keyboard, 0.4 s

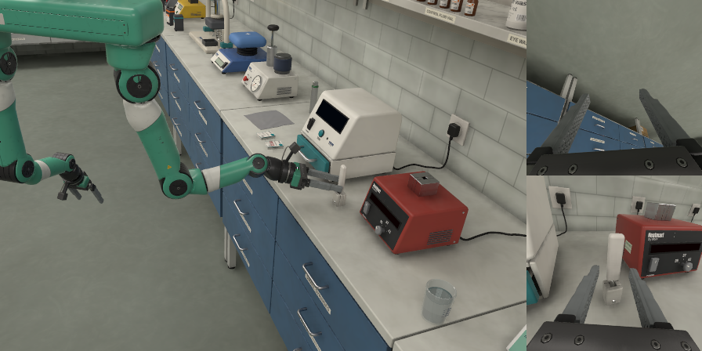R 251 713 1216, 98 19 -1, -1 0 -100, 48. L -607 1000 1522, 10 88 47, -98 0 21, 80. Base. Camera 1644, 2 50 87, 100 -5 0

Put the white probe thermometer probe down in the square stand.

R> a9 r4
